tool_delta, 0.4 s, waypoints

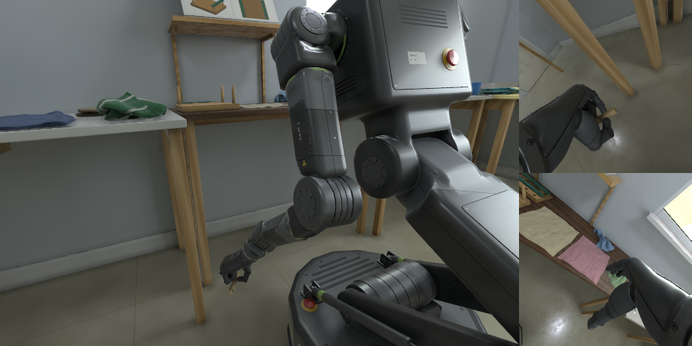R 408 -205 1025, -1 100 1, -41 -1 91, 96, tips 15 -12 123, 21 106 124, 4 106 125, -13 107 122, -28 104 102. L -97 589 643, -1 100 2, 98 1 -18, 2, tips 18 -34 106, 18 -58 108, 6 -44 64, -10 -42 58, -21 -41 52. Base. Camera 848, -1 32 95, 100 3 0

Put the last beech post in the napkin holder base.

R500507418501500500500t500500500 L495503415499499500498t500498499i500503498m500500500r500500500l501500501 B500500500
